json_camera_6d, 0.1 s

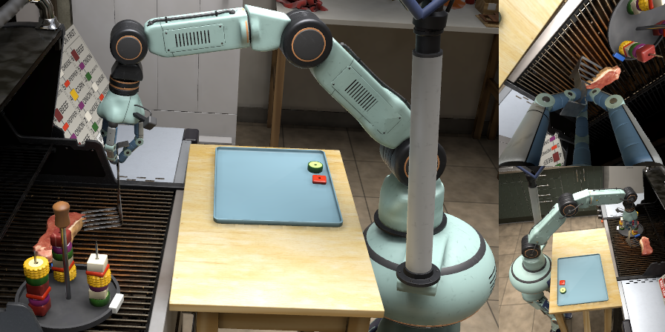R -280 -20 1491, -18 88 43, -94 -2 -35, 0, tips 0 -10 146, 6 4 146, -6 4 146. Base. Camera 1832, 6 -88 -47
{"arm": {"position": [-0.280, -0.020, 1.491], "rotation": [0.296, 0.468, -0.832, -0.938, -0.023, -0.347], "gripper": 0.000, "thumb": [0.000, -0.010, 0.146], "index": [0.006, 0.004, 0.146], "middle": [-0.006, 0.004, 0.146]}, "base": [0.000, 0.000, 0.000]}

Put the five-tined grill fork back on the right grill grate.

{"arm": {"position": [-0.266, -0.007, 1.499], "rotation": [0.338, 0.459, -0.822, -0.927, 0.013, -0.374], "gripper": 0.000, "thumb": [0.000, -0.001, 0.142], "index": [-0.006, -0.003, 0.139], "middle": [0.005, -0.003, 0.139]}, "base": [0.000, 0.000, 0.000]}
